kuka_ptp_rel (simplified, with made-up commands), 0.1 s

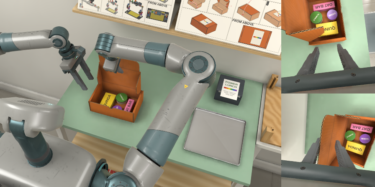R joints 115 19 -97 111 -97 83 1, 619 -12 226, 50 1 -87, -87 -2 -50, 44. L joints 95 46 -86 113 103 -76 -22, 556 138 121, 1 -35 -94, -100 -2 0, 56. Torso joints 610. Base. Camera -221 -387 1157, 60 20 -78, 34 -94 1

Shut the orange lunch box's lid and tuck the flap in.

R: PTP_REL {A1 -0.05, A2 0.02, A3 -0.07, A4 0.04, A5 -0.11, A6 0.02, A7 0.19}
R: GRIP(9.6)
L: PTP_REL {A1 -4.38, A2 1.73, A3 3.01, A4 -2.94, A5 4.81, A6 3.96, A7 -7.16}
SET_torso({t1 0.8})
